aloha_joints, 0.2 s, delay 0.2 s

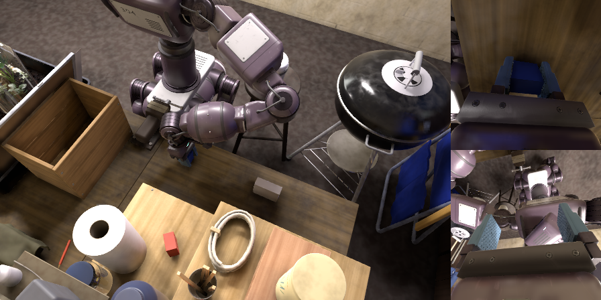R joints 159 41 -66 91 -39 106 -80, 382 74 633, 0 0 -100, 0 -100 0, 94. L joints 55 75 -56 127 59 -92 155, 505 314 29, 0 26 -96, 100 -1 0, 39. Torso joints 148. Camera 948 637 995, -47 -19 -86, -42 91 2
[0.967, 1.303, -0.973, 2.215, 1.028, -1.613, 2.714, 0.42, 2.773, 0.710, -1.152, 1.595, -0.688, 1.853, -1.402, 1.00, 0.148]

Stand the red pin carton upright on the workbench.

[0.967, 1.303, -0.973, 2.215, 1.028, -1.613, 2.714, 0.72, 2.773, 0.710, -1.152, 1.594, -0.688, 1.853, -1.402, 1.00, 0.148]
